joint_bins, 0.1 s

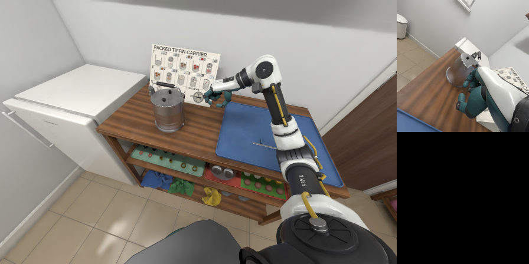R joints 45 51 109 88 -93 -20, 518 -309 175, 12 17 -98, 59 78 21, 7, tips 17 31 107, 18 63 108, 6 43 74, -10 40 66, -21 39 60. Torso joints 233. Base. Head -25 40. Camera 135 -41 508, 60 -32 -73, -42 -91 6

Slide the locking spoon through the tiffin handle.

127 130 125 138 122 116 20 128 128 128 128 128 128 128 128 128 128 128 128 128 128 128 128 128 128 128 128 128
